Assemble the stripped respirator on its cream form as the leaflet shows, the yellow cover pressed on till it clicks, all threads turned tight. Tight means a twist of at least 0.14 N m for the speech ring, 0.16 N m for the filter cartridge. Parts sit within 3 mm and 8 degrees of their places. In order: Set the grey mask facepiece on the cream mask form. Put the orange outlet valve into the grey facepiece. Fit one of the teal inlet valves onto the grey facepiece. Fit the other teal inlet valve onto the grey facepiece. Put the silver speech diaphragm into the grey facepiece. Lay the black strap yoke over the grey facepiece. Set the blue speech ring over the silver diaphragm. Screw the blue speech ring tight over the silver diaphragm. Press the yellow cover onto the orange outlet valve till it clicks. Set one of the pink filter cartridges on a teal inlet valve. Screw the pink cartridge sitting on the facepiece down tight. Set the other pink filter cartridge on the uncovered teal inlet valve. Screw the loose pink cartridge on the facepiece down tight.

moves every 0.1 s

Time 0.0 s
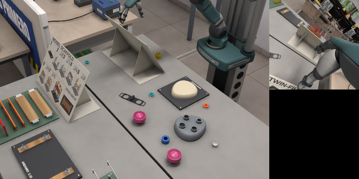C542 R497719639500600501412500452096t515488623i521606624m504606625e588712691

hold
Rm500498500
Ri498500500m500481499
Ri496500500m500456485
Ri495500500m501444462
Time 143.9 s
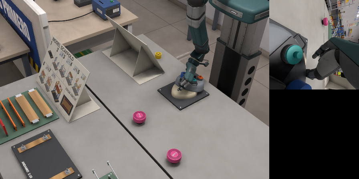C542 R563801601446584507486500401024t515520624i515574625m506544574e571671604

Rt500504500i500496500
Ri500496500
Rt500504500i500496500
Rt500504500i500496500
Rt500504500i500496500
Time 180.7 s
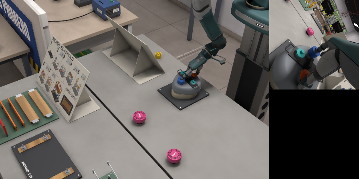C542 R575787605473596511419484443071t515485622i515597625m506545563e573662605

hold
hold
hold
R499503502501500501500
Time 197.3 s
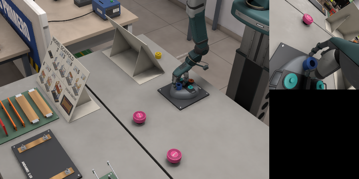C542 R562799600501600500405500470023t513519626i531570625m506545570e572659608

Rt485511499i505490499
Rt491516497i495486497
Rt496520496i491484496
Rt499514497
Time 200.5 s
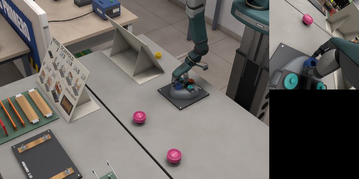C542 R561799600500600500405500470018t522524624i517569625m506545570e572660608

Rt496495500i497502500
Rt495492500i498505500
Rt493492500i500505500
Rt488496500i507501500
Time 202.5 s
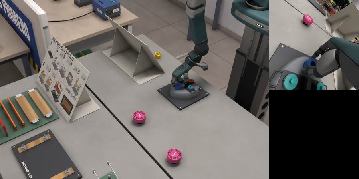C542 R561799600500600500405500470017t523525624i516569625m506545570e572660608

Rt495492499i497505500
Rt494492500i498505500
Rt491495500i504502500
R500500500t485500500i513498500
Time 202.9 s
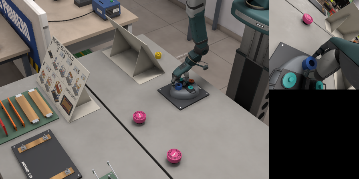C542 R561799601500600500405500470028t516517624i517574625m506545570e572660608

Rt480506500i518494500
Rt479508500i516492500
Rt484510499i508491499
Rt490515498i498487498
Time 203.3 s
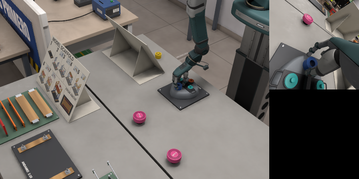C542 R562799600501600500404501471020t512521627i534567625m506545570e572659608

Rt495519496i491483496
Rt499515497
hold
Rt506512497i491488496
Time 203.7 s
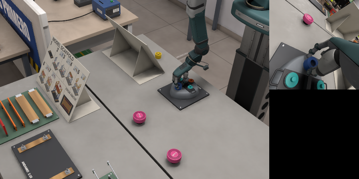C542 R562799600501600500405501470013t508525626i532562625m506545570e572660608

Rt507513496i491489495
Rt508513496i490489495
Rt507514495i490488495
Rt507515495i490487495
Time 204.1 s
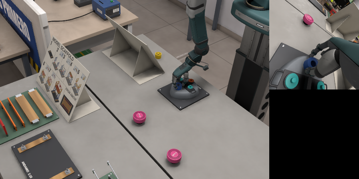C542 R562799600500600500405500470018t516524625i524567625m506545570e572660608

Rt506515494i492485495
R500500503t504516495
Rt497497499i496501500
Rt495494500i498504500
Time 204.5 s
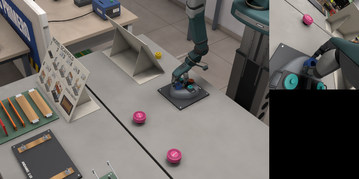C542 R561799600500600500405500470020t522523624i515571625m506545570e572660608

Rt495492500i498505500
Rt494494500i501503500
Rt488498500i509500500
Rt482503500i517496500
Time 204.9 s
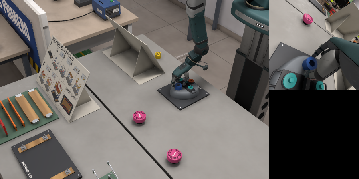C542 R561799601500600500405500470027t514518624i520574625m506545570e572660608

Rt480507500i519492500
Rt482509499i512491499
Rt487513498i501488498
Rt493518497i492485497
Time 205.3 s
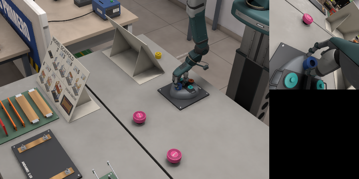C542 R562799601501600500404501471016t513523627i534563624m506545570e572659608

Rt496520496i490484496
Rt503513497i492487496
Ri491488496
Rt507512497
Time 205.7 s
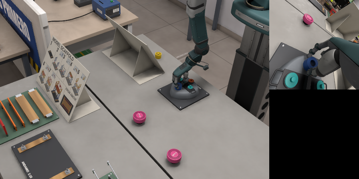C542 R562799600500600500405500470014t508525626i532563625m506545570e572660608

Rt508513496i491488495
Rt508514495i491488495
Rt508515495i490487495
Rt507516495i491486495
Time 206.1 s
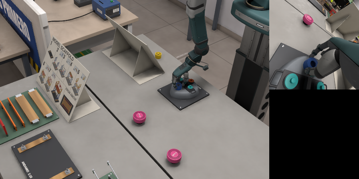C542 R561799600500600500405500470018t517523625i522568625m506545570e572660608

Rt505516495i493485495
Rt503516495
Rt496496500i497502500
Rt495492500i499505500
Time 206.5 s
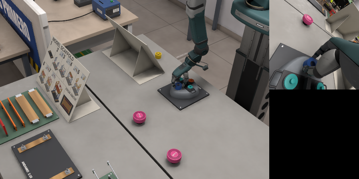C542 R561799600500600500405500470020t522523624i515571625m506545570e572660608

Rt493492500i500505500
Rt489495500i506502500
Rt484501500i514498500
Rt480506500i518493500
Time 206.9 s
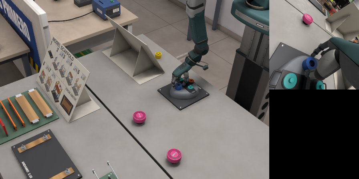C542 R561799601500600500405500470027t514518624i521574625m506545570e572660608

Rt480508500i514491500
Rt485511499i506490499
Rt491516497i496486497
Rt496520496i491484496
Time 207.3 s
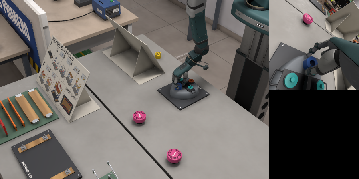C542 R562799601501600500404501471016t513523627i534563625m506545570e572659608

Rt499514496
Rt505512497
Rt506512497i491488496
Rt506513496i490489495
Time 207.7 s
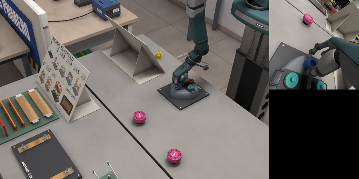C542 R562799600500600500405500470014t510525626i531563625m506545570e572660608

Rt507513496i490489495
Rt507514495i490488495
Rt507515495i492487495
Rt506515494i493485495
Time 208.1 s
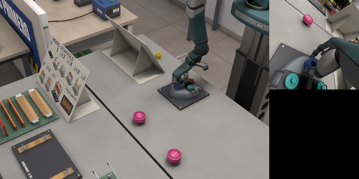C542 R561799600500600500405500470018t519524625i520568625m506545570e572660608

hold
Rt497496500i495501500
Rt495493500i497504500
Rt495492500i498505500
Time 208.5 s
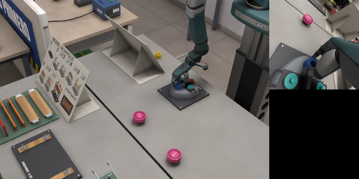C542 R561799600500600500405500470022t520522624i515572625m506545570e572660608

Rt493495500i503503500
Rt486499500i511499500
Rt481504500i518495500
Rt479507500i517492500
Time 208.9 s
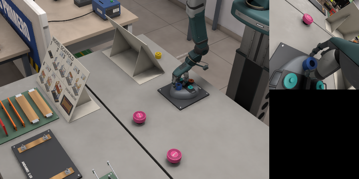C542 R562799600500600500405500470026t514518625i525573625m506545570e572659608

Rt483509499i510491499
Rt489514498i499488498
Rt494518496i492484496
Rt496520496i490484496
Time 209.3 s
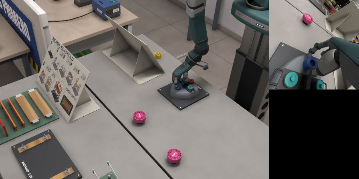C542 R562799601501600500404501471013t507526626i533562624m506545570e572659608

Rt504513497i492487496
Rt506512497i491488496
Rt507512496i491489495
Rt508513496i490489495
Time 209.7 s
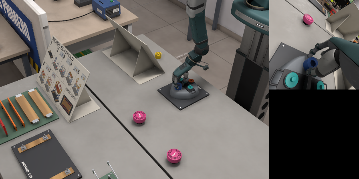C542 R562799600500600500405500470015t511524625i529564625m506545570e572660608

Rt507514495i490488495
Rt507515495i491487495
Rt506516495i492486495
Rt505516495
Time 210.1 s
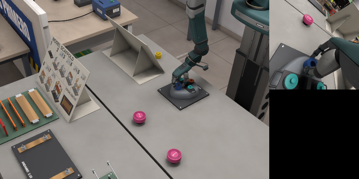C542 R561799600500600500405500470017t521524624i518569625m506545570e572660608

hold
Rt495494500i497503500
Rt494491500i498505500
Rt491491500i500505500
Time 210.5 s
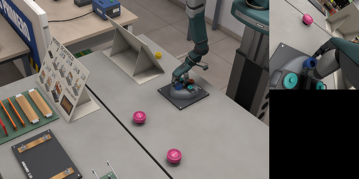C542 R561799601500600500405500470025t519519624i515573625m506545570e572660608

Rt488496500i508501500
Rt482502500i515497500
Rt479507500i518492500
Rt481508500i513491500
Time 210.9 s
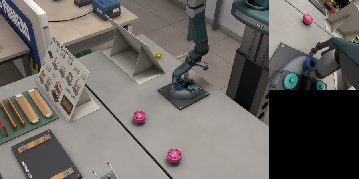C542 R562799600501600500404500470023t513520626i532569625m506545570e572659608

Rt486512499i503489499
Rt492517497i494486497
Rt496520495i490484495
Rt501514497i491487496
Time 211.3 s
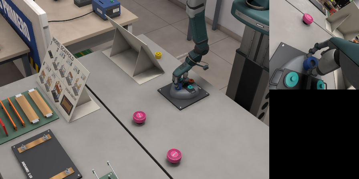C542 R562799600501600500405501470013t507526626i532563625m506545570e572659608

Rt505512497
Rt506512497i492488496
Rt507513496i491488495
Rt507514495i490488495
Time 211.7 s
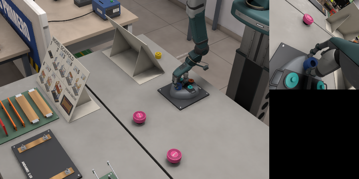C542 R562799600500600500405500470016t512524626i528565625m506545570e572660608

Rt507514495i490487495
Rt507515494i492486495
Ri494485495
Rt504516495
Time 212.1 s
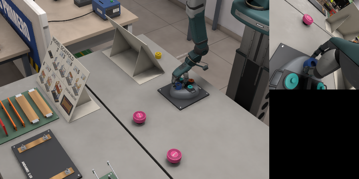C542 R561799600500600500405500470018t521524624i518569625m506545570e572660608

Rt496496500i496502500
Rt495492500i497505500
Rt494492500i498505500
Rt492495500i505502500
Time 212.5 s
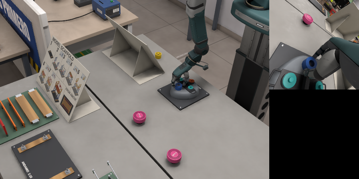C542 R562799601500600500405500470027t518518624i514574625m506545570e572660608

Rt485500500i513498500
Rt480505500i518494500
Rt480507500i516492500
Rt484510499i508491499
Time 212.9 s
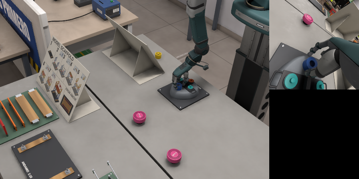C542 R562799600501600500404501470021t512520627i534568625m506545570e572659608

Rt490515498i498487498
Rt495519496i491483496
Rt499515497
Ri491487496
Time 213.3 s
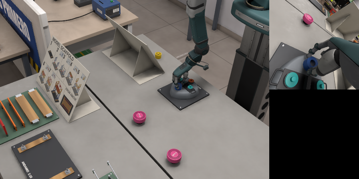C542 R562799600501600500405501470013t508526626i533562625m506545570e572659608

Rt506512497
Rt506513496i490489495
Rt507513495i490489495
Rt508514495i490488495
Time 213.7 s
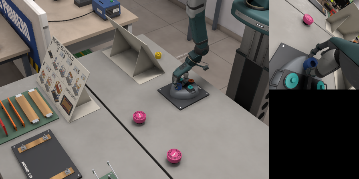C542 R562799600500600500405500470016t513524625i528565625m506545570e572660608

Rt506515495i491487495
Rt505516495i492485495
Rt504516495
Rt497497499i496501500
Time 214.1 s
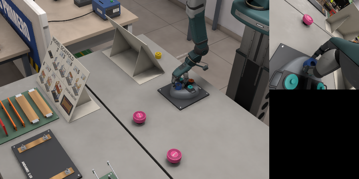C542 R561799600500600500405500470017t524525624i516569625m506545570e572660608

Rt495493500i498504500
Rt494492500i499505500
Rt494494500i502503500
Rt488498500i509500500
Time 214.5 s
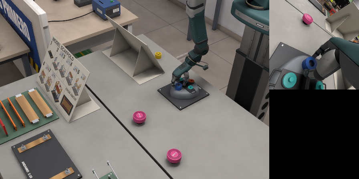C542 R561799601500600500405500470028t517517624i516574625m506545570e572660608

Rt481503500i516496500
R500500500t479508500i518492500
Rt482509499i511491499
Rt487513498i501488498
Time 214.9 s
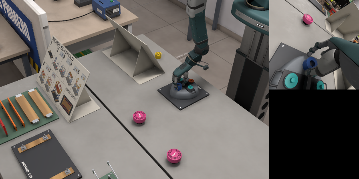C542 R562799600501600500404501471019t512521627i535566625m506545570e572659608

Rt494517497i493485497
Rt497520496i491484496
Rt503513497i492487496
Ri491488496
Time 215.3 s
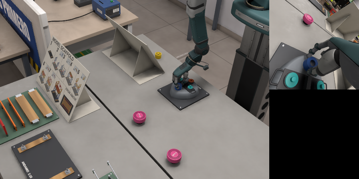C542 R562799600501600500405500470013t508525626i532562625m506545570e572660608

Rt506512496
Rt507513496i490489495
Rt508514495i491488495
Rt508515495i491488495
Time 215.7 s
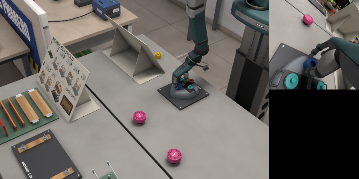C542 R562799600500600500405500470017t514524625i526566625m506545570e572660608

Rt506516495i492486495
Rt505516495i493485495
hold
Rt496495500i496502500
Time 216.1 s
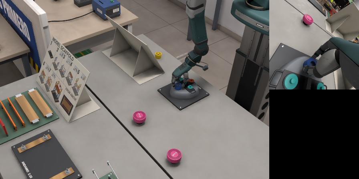C542 R561799600500600500405500470017t524525624i515569625m506545570e572660608

Rt494492500i498505500
Rt493492500i500505500
Rt490495500i506502500
Rt484501500i514498500
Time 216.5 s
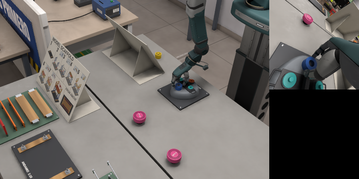C542 R561799601500600500405500470027t515518624i518574625m506545570e572660608

Rt480506500i519493500
Rt481508500i515491500
Rt485511499i505490499
Rt491515497i495486497
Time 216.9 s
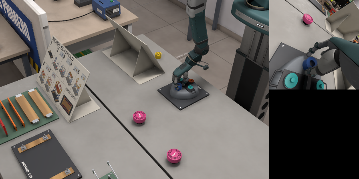C542 R562799600501600500404501471019t513522627i535566625m506545570e572659608

Rt496519496i491483496
Rt499514497i492487497
Rt505512497i492488496
R498501501t506512497i491489496
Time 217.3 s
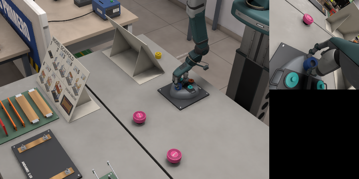C542 R562799600501600500405500470013t508525626i532562625m506545570e572660608

Rt507513496i491489495
Rt507513495i490489495
Rt507514495i490488495
Rt507515495i491487495
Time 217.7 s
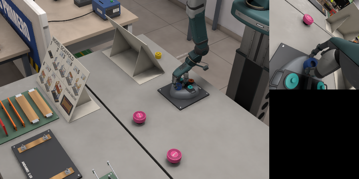C542 R561799600500600500405500470017t517524625i523567625m506545570e572660608

Rt505515495i492485495
Rt503516495
Rt496496499i495502500
Rt494493500i498504500
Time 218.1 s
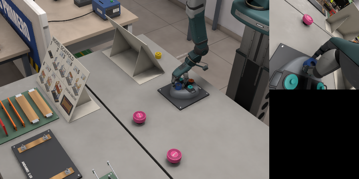C542 R561799600500600500405500470020t523523624i515571625m506545570e572660608

Rt494491500i499505500
Rt492495500i503503500
Rt486499500i511500500
Rt481505500i518495500
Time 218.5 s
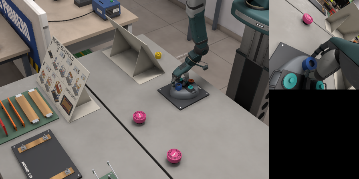C542 R561799601500600500405500470027t514518624i522574625m506545570e572660608

Rt479508500i517492500
Rt482509499i509491499
Rt488513498i499488498
Rt494518496i492484496
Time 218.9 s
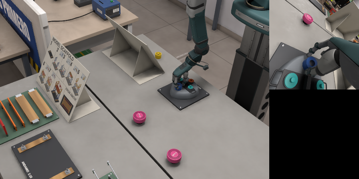C542 R562799601501600500404501471017t513522627i534564624m506545570e572659608

Rt496520496i491484496
Rt502513497i492487496
Rt505512497i491488496
Rt507512496
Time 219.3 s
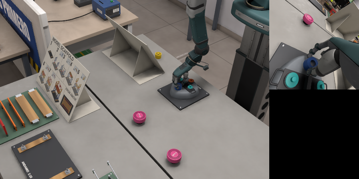C542 R562799600500600500405500470014t509525626i531563625m506545570e572660608

Rt507513495i491489495
Rt507514495i490488495
Rt507515495i490487495
Rt506515495i492486495
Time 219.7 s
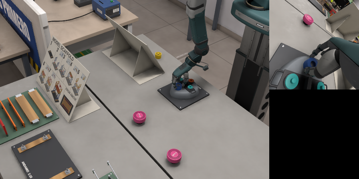C542 R561799600500600500405500470018t519524624i521568625m506545570e572660608

Rt504516495i495484495
hold
Rt495495500i496503500
Rt494491500i498505500
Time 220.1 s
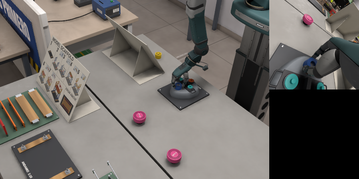C542 R561799600500600500405500470020t522523624i515571625m506545570e572660608

Rt492492500i500505500
Rt488496500i507501500
R500500500t482502500i515497500
Rt479507500i519493500
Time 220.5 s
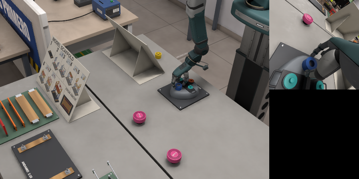C542 R562799600500600500405500470025t513519625i525573625m506545570e572660608

Rt481508500i513491500
Rt486511499i503489499
Rt492516497i494485497
Rt496520495i491484495
